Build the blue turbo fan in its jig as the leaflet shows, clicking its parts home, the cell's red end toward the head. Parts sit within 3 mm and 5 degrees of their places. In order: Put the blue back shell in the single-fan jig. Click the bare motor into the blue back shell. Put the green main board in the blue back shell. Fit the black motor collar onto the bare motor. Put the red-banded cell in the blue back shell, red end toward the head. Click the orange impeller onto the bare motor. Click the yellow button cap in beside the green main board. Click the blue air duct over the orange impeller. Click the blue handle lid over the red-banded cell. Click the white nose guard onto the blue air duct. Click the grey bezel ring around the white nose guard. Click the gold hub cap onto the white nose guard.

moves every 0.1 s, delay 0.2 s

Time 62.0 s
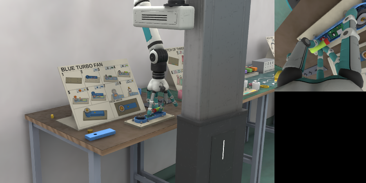C514 R526616645500600500430500571014t500483647i596469643m508512647r492512646l400467640e503460678

hold
hold
Rm501488495r498491496
hold
R502499500
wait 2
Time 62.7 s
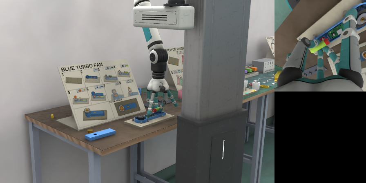C514 R526616645500600500430500571014t500483647i596469643m508512647r492512646l400467640e503460678

R501500500m502489495r497491497
hold
hold
R500503500
R500506501500501500500
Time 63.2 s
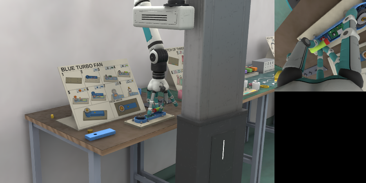C514 R527616645500600500430500571014t500483647i596469643m508512646r491512646l400467640e503461678

R500506500
R501505500
R501503500
hold
Rt500515491m503489496r496492497
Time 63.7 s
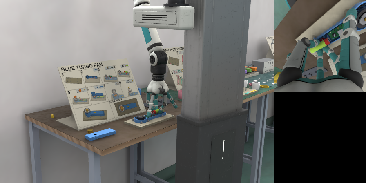C514 R526619645500600500430500572014t500483647i596469643m508512646r491512646l400467640e503463678

hold
Rt500511493i503499498m502492497r497494498
Rt500504498i501500499m501497499r500498499
Rt500499500i501500500m500501500r501500500
Rr500501500
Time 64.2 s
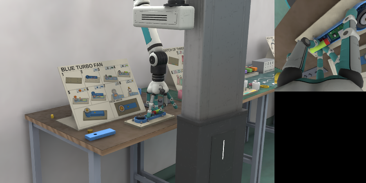C514 R526619645500600500430500572015t500483647i596469643m508512646r490512646l400467640e503463678

Rt500499500m501501500
Rt500499500r499501500
Rt500497500i502499499m503504500r497502500l498499499
Rt500496500m504505500r496503500
Rt500496500m504505500
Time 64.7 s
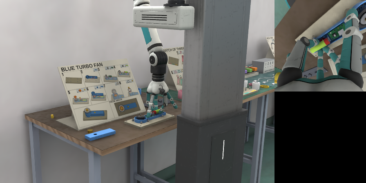C514 R526619645500600500430500572018t500481647i596469642m508513646r491514646l400467640e503463678

Rr499501500
Rm501500501
Rt500499501i511497491m501500501r500501501l487496489
Rt500502499i515495487m500499500r501499500
Rt500508497i512497491m497496498r504496498l492498493
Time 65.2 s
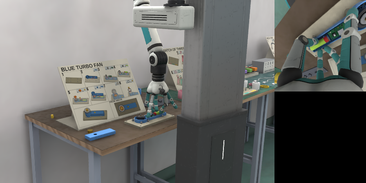C514 R526619645500600500430500572026t500478646i598468641m512517646r488516646l398467639e503463678

Rt500511495i504499497m495493496r506493496l501500500
R501498500t500495501i505499496m502503501r497504501l496499496
R501485500t500488503i504499496m506508502r493509502l492498493
R502473503t500484504i504498496m509512503r491512503
R505475520t500487501i504499496m508511501r492511501l494498494
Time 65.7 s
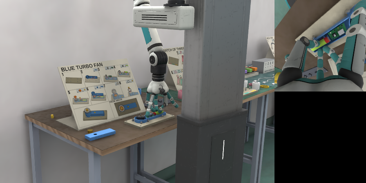C514 R526617645500600500430500572025t500479645i609465633m512517645r488517645l392465634e503461678

R509483539t500488500i503499498m507510500r493510500l498499498
R511491551t500489500i504499496m507510500r493510500
R512495554t500489500m507510500r493510500
R511497555500500500500t500490500m507509500r493509500
R510497554
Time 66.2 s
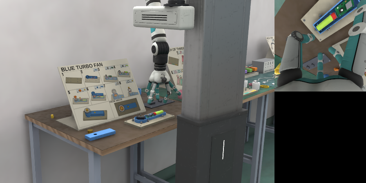C514 R530609666500600500430500572064t500460647i612464630m523532646r477532646l386463628e523447685

R507498554
R503498555
R497499555
R490501554
R483503551
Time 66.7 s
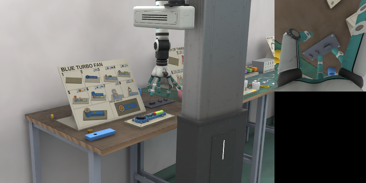C514 R533608696500600500430500572078t500453647i613464629m528538646r472538646l387463629e535444688

R478503549
R474503548
R471503546
R467504537500504500500
R463505527500509500500
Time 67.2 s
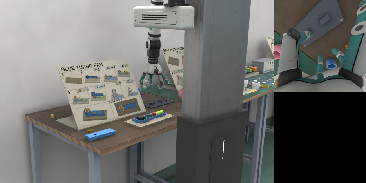C514 R520610723500600500430500572078t500453647i613464629m528538646r472538646l387463629e530452689

R459505513501513500500
R457504500501517501500
R458503489501519501500
R461502483501518500500
R468502483500515500500
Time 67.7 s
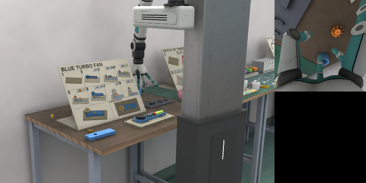C514 R498613729500600500451500587078t500453647i613464629m528538646r472538646l387463629e518460686

R477502487500511501500
R488501492500506501500
R497499497
hold
hold
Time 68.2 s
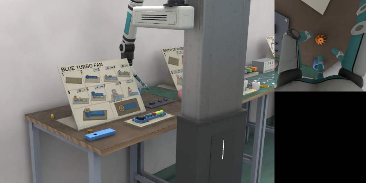C514 R487614723500600500467500594078t500453647i613464629m528538646r472538646l387463629e510461682

hold
hold
hold
R501504501t500504500m498498500r502498500
R500509501t500505500m497496500r503496500
R500513501t500505500
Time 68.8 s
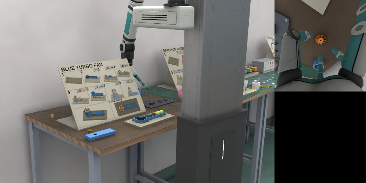C514 R487615723500600500467500594077t500454647i613464629m528538646r472538646l387463629e510461683

R501514501t500505500m497496500r503496500
R501513501t500505500m497496500r503496500
R501511500t500505500
R501509500t500505500m497496500r503496500
R501508499t500505500m497496500
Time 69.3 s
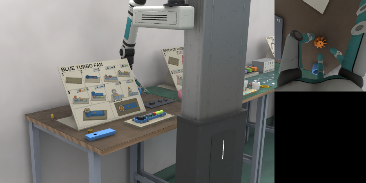C514 R487621724500600500467500594063t500461647i613464629m524532646r476532646l387463629e510468683

R501506500t500505500r503497500
R501504499t500505500m497496500r503497500
R500502500t500505500m497496500r503496500
Rt500505500
Rt500505500m497496500r502496500
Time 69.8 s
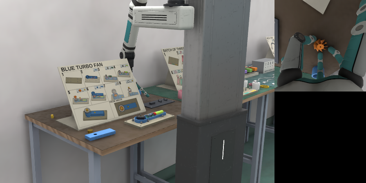C514 R487625724500600500467500594048t500470647i613464629m519527646r481527646l387463629e510472683

Rt500505500m497496500r502496500
Rt500505500r503496500
Rt500501500r503496500
Rt500505498i499500501m497496499r502497499l501500501
Rt500515492i496501504m492489494r507490494l503501503
R501500499t500524486i494502505m487483489r512483489l506502505
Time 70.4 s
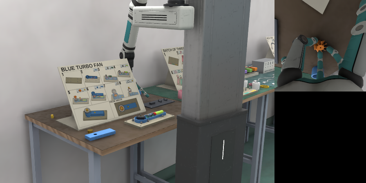C514 R487625724500600500467500594039t500475647i613464629m517523647r483523647l387463629e510472683

Rt500526484i494502505m486481487r514481488l507502506
R501497499i494502505m487481488l506502505
R501489500t500524485i494502505l506502505
R503479501i494502504l506502505
R513473503i494502504l506502504
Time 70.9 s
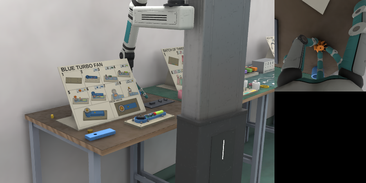C514 R487625724500600500467500594035t500477646i606466635m515522646r484522646l394466635e510471683

R524471507i494502504
R537474512i493502504
R546479515i493502504l504501502
R550482514i494502503l505502503
R550482510i495502503l506502503
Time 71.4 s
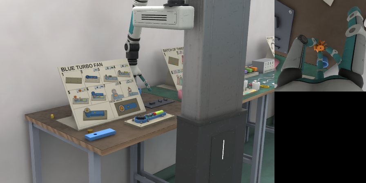C514 R499611728500600500467500594035t500477646i596469642m515522646r484522646l402468640e520457687

R550483498
R549485486i497501501l504501502
R543488473l504501502
R537490463
R530493456
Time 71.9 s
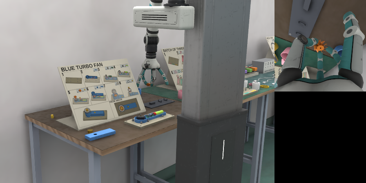C514 R525603728499600500467500594035t500477646i589471645m515522646r484522646l409470644e536445689

R525495453
R516496449
R506498447
R495501446
R487502448
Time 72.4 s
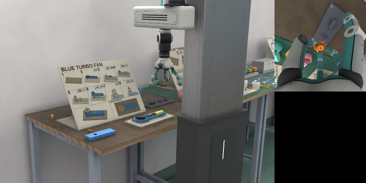C514 R538600703500600500467500594035t500477646i589471645m515522646r484522646l411471645e541436687

R481503449m488480488
R479504450
R478504450
R478504450
R478504451
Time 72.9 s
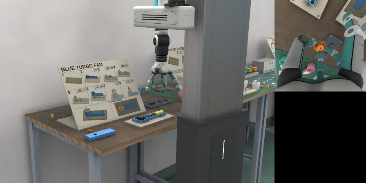C514 R530602675500600500467500594035t500477646i589471645m516522646r484522646l411471645e524438683

R478504451
R478504450
R479504451
R480504453
R480505455
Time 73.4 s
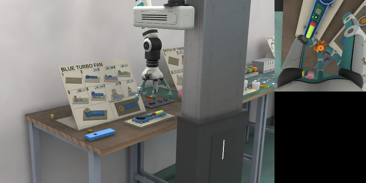C514 R517604648501600500467500594035t500477646i589471645m516522646r484522646l411471645e495445667

R482506458
R483508462
R488511473
R494512485
R499508495
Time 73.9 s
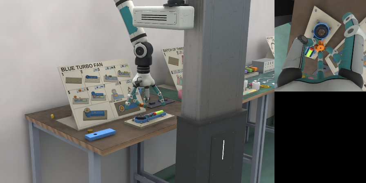C514 R507607627500600501467500594035t500477646i589471645m516522646r484522646l411471645e476449641

R500503500
hold
hold
Rt500523486r512481488
hold
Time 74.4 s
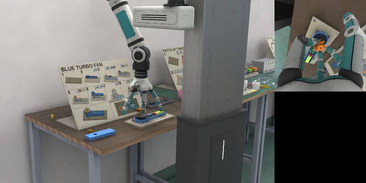C514 R505611623500600500467500594035t500477646i589471645m516522646r484522646l411471645e472453635

hold
R502502498
R502504497
R502506498
R501507500
R501507500
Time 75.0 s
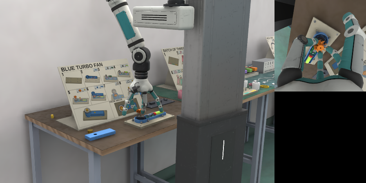C514 R506613623500600500467500594035t500477646i589471645m516522646r484522646l411471645e472455635

R502505500
R502505500
R501505500
R501507500
R501509500
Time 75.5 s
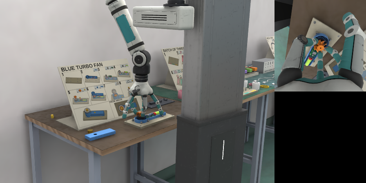C514 R506616623500600500467500594035t500477646i589471645m516521646r484522645l411471645e471458635

R501509500t500524485m487482489r513483489
R501509500
R501509500
R501508500
R501504500
R501500500
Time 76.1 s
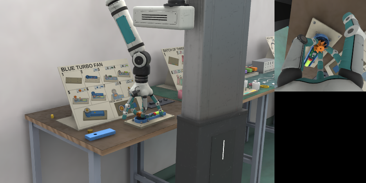C514 R506616623500600500467500594035t500477645i589471645m516522645r485522644l411471645e471459635

R501497500
R501495500
hold
hold
hold
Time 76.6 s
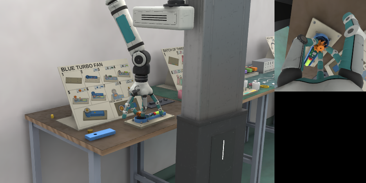C514 R505615623500600500467500594035t500477645i589471645m516522646r485522645l411471645e471457635

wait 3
R501500500t500512494m493490495r507490495
R501502500t500499500m500499500r500499500
Rm500501500r500501500
Rm500501500r500501500
Rt500501499m500501500r500501500
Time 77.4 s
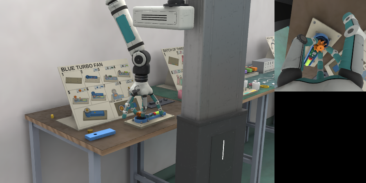C514 R506616623500600500467500594038t500475646i589471645m517523646r484523646l411471645e471458635

Rt500499500i502499499m501501500r499501500l498500499
Rt500497500m502502500r498503500
Rt500497499
R501497500t500497500i505499498m501501500r499501500l495498498
R501486500t500497500i511496494l488496493
R499473500t500497501i513496492m500501500l487496492
R489465502t500497501i513496491r500500501l485495489
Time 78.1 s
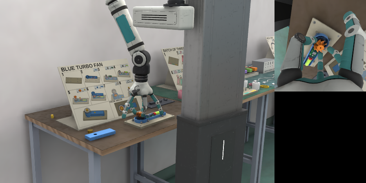C514 R505615623500600500467500594045t500471645i593470643m519525646r482526646l407470643e472455635

R477462506i511496492r499500501l489496491
R468463508i508497494l492497493
R464464509i506498495m501500500
R463465509500497500500
R463465509500495500500
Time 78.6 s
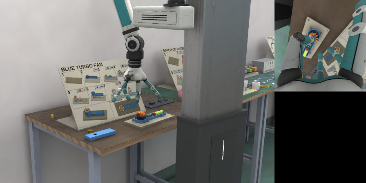C514 R494596625500600500467500594048t500468646i610464632m519526646r481526647l389464631e479430630

R463467509500494500500l499500499
R464468509500494500500
R464467509500494500500
R463466509500494500500
R463465510500494500500
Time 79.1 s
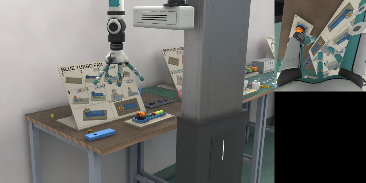C514 R473578630500600500458500591048t500468646i612463630m519526646r481526647l388464629e490413625

R463465510500493500500
R462466510500493500500
R461467509500494500500
R458471510500494500500
R455476510500494500500
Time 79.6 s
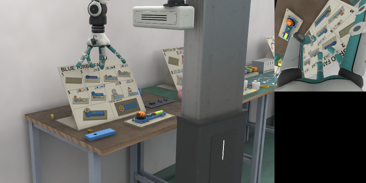C514 R452559636500600500447500585048t500468646i612463630m519526646r481526647l387463629e497405623

R453484510500494500500
R451492510500494501500
R450499511500495501500
R450504510
R451509509
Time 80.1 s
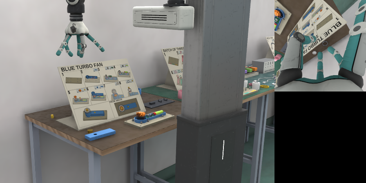C514 R426550641500600500438500578048t500468646i612463630m519526646r481526647l387463629e490412624

R453513509
R459523508
R466534506
R479543503
R491548501
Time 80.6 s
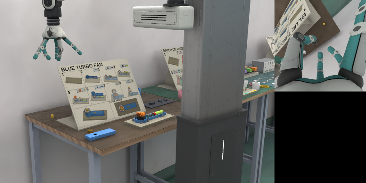C514 R400559646501600500437501578048t500468646i612463630m519526646r481526647l387464629e476435626

R499551499
R502552498
R503553498
R503552498
R503549498
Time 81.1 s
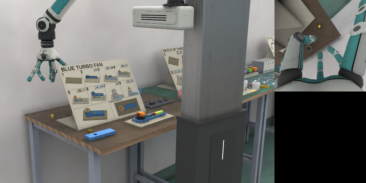C514 R396583646501600500437501578048t500468646i612463630m519526646r481526647l387464629e470453627

R503545498
R503537498
R503527499
R502514499
hold
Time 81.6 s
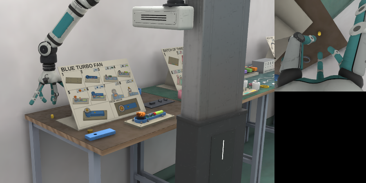C514 R396611645500600500437500578048t500468646i612463630m519526646r481526647l387464629e469479627

R501499500
hold
hold
hold
hold
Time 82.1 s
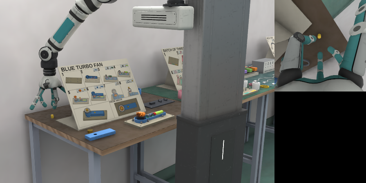C514 R396614645500600500437500578048t500468646i612463630m519526646r481526647l387464629e469480627

hold
hold
hold
R502498500
R502497500
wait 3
R502504497t500502500m499499500r502498500
R503509494t500504500m497497500r503496500
R504513493r503496500
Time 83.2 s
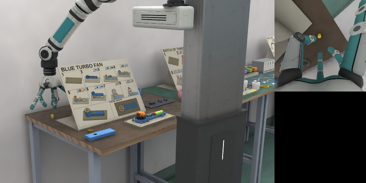C514 R396613645500600500437500578048t500468646i612463630m519526646r481526647l387464629e469480627

R504513494t500504500m497497500r503496500
R503512496t500504500m498496500r503496500
R502512498t500504500m498496500r503496500
R501510500t500504500m498496500r503496500
R502508500t500504500m497496500r503496500
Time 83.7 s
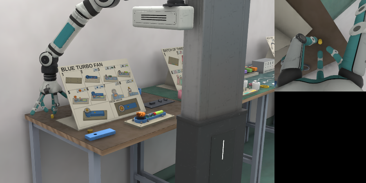C514 R397621642500600500437500578036t500474646i612463630m516522646r485520647l387464629e470488626

R502505500t500504500m497497500r503496500
R502503500t500504500m497496500r503496499
R501501500t500504500m497496500r504495499
Rt500504500m497496500r503496500
Rt500504500m497496500r503496500
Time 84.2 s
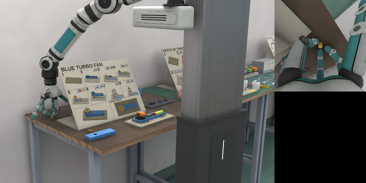C514 R397625643500600500437500578023t500480646i612463630m512516647r489515647l387464629e471492626

R502499499t500504500m497496500r503496500
Rt500504500m497496500r503496500
Rt500504500m497496500r503496500
Rt500499500m497495500r500500499
Rt500499500m497497499r500500499
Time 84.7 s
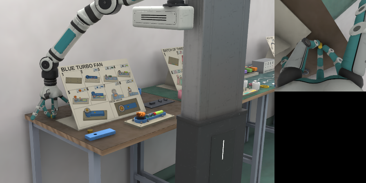C514 R397625642500600500437500578010t500486647i612463630m508511647r493510647l387464629e471492625

Rt500508496i499501501m496495496r505494496l502500502
Rt500515492i495502504m494492493r508490493l505502505
Rt500511494i494502505m495494495r506492495l506502505
Rt500511494i494502505m494492494r506491494l506502505
Rt500512493i494502505m493491493r507489493l506502505
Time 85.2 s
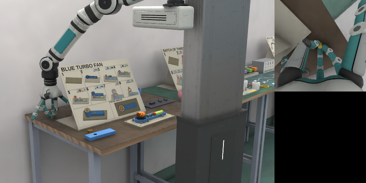C514 R397625642500600500437500578007t500487646i609465632m507509647r494509646l390464632e471492625

Ri494502505l506502505
Ri494502504l506502504
Ri493502504l506502504
Ri493502504m493492494l506502504
R501497500i493502504l506502504
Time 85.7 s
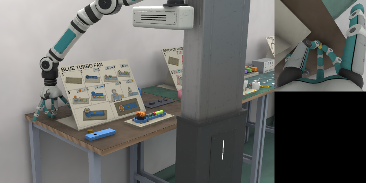C514 R397625642500600500437500578007t500487646i600468639m507509646r494509646l400467639e471492625

R502488500i493502504
R502477500
R502464501
R504455501
R505447501t500513492i498501501m493491494r507488492
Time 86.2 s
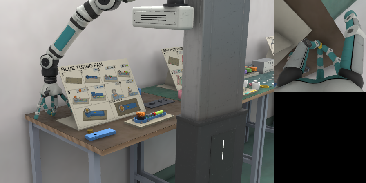C514 R398619643500600500437500578007t500487646i591470644m507509646r494509646l406469643e469481626

R506445501t500515491m493490493r508486491
R507444501t500517490m492488492r509485490
R507444502t500517489m491488491r509484489
R507444502
R507444502
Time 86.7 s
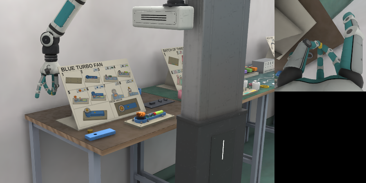C514 R400591643499600500437499578006t500487646i589471645m507509646r494508646l406470643e470451627

R508445501
R512446501
R521450500500501499500
R531456499500502499500
R542468497500502499500
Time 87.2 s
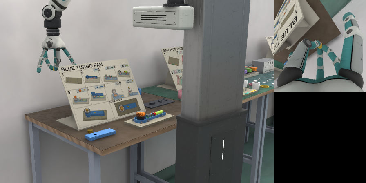C514 R405561644499600500437499578006t500488646i589471645m507509646r494508646l406470643e480426625

R550479495500503500500
R554488494500503500500
R555494494500502499500
R555501495500502499500
R554507495500503499500
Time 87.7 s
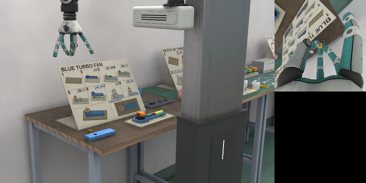C514 R429549642499600500441499581006t500488646i589471645m507509646r494508646l406470643e495407623

R553516495
R550523495500502499500
R546529496500503500500
R544533497500503500500
R543535497500502500500
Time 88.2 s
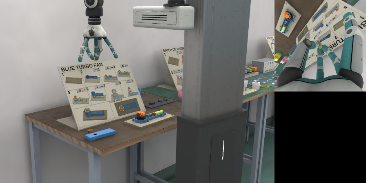C514 R457557640500600501444500583006t500488646i589471645m507509646r494508646l406470643e499403625

R541534497500502500500
R533527497500502500500m491489492r509483488
R525519498
R521516499500501500500
R520515498
